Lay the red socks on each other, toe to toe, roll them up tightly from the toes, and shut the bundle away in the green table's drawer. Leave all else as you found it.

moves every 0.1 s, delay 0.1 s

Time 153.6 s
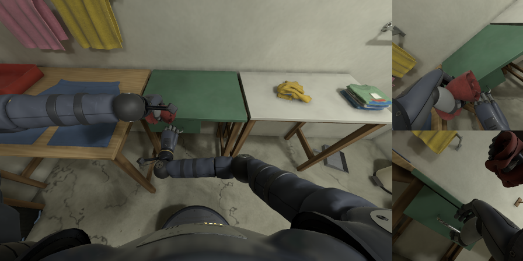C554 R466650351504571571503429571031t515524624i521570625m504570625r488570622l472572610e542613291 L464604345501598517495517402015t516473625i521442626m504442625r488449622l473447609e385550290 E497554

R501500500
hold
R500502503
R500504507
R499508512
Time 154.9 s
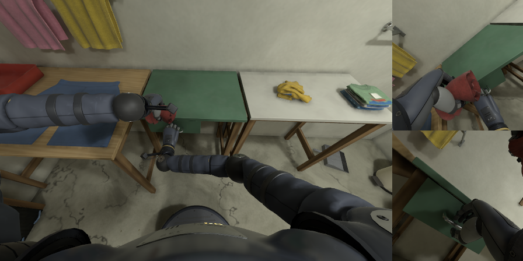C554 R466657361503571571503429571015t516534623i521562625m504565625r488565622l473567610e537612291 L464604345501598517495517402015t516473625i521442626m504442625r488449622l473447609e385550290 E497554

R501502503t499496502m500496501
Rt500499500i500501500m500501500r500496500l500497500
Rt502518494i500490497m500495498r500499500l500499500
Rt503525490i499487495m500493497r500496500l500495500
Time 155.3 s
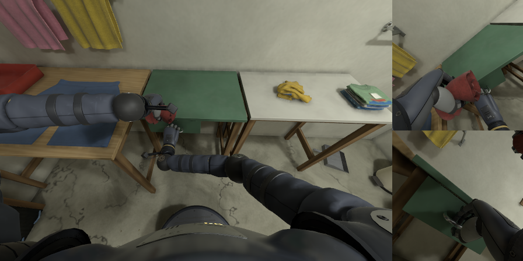C554 R466658362503571571503429571012t515534623i521560625m504563625r488560622l472563610e537612291 L464604345501598517495517402015t516473625i521442626m504442625r488449622l473447609e385550290 E497554

Rt499494502i500499501m500497501r500494500l500494500
R500498500i500506502m500498502l501494500
Rm500499502r500494499l501494500
Rm500496500r500498499
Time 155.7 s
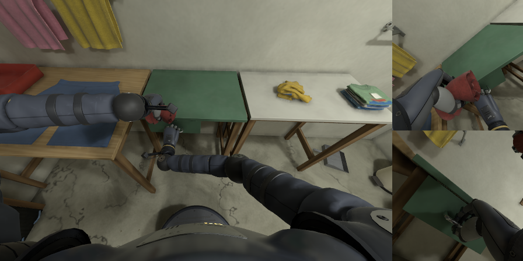C554 R466658362503571571503429570012t515532624i521559625m504557625r487555622l472556610e537612291 L464604345501598517495517402015t516473625i521442626m504442625r488449622l473447609e385550290 E497554

Rm500495500r500499499
Rm500495500
Rt501511498i500496499m500498499r500498499l500501499
Rt503529489i499486495m500495496r501496498l500500499
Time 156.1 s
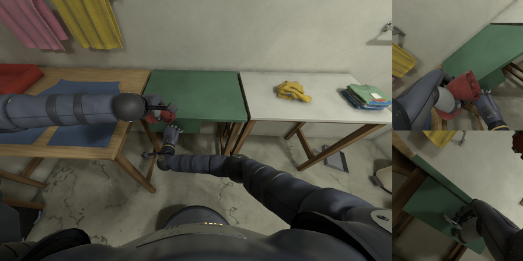C554 R466658362503571571503429571009t515532624i521560625m504553626r487555622l473554610e537612291 L464604345501598517495517402015t516473625i521442626m504442625r488449622l473447609e385550290 E497554

Rt506542479i499478491m501491494r501494497l500499499
Rt506538477i499480491m501489494r501492497
Rm501489494r501492497l500497499
Rt505535479m500490495
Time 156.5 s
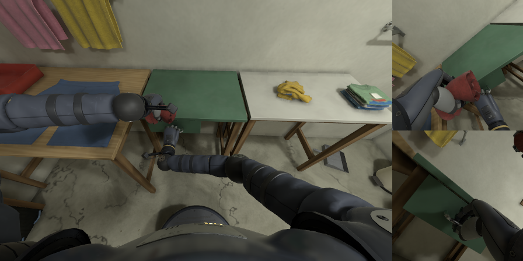C554 R466659361504571570503429571000t516542622i521552623m505550623r487554622l473555609e537612290 L464605344501599517495517402015t516473625i521442626m504442625r488449622l473447609e385550289 E497554

Rr501493497l500496499
hold
R499496496t505535478r501493497l501496499
R499496492
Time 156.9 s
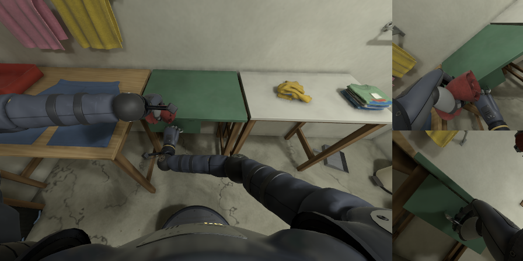C554 R466659361505571570502429571000t516542622i521551623m502549623r487553621l473555609e537612290 L464604344501599517495517402015t516473625i521442626m504442625r488449622l473447609e385550289 E497554

R499496485
R498496476
R497496467 L501499499
R497496460e507515483 L501500501
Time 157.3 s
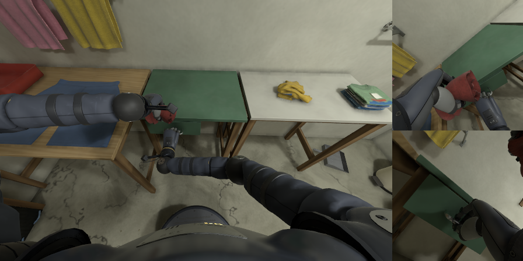C554 R466659355505571571502429571000t516542622i521551623m502549623r487553622l473555609e539614287 L464605344501599517495517402015t516473625i521442626m504442625r488449622l473447609e385550289 E497554

R497496455e506515481 L501502503499500500500
R497496453e505516478 L501504504498500500500
R497496453t504535479r501492496l500496499e504517474 L500504505498500500500
R496496453e502516474 L501504505498500500500
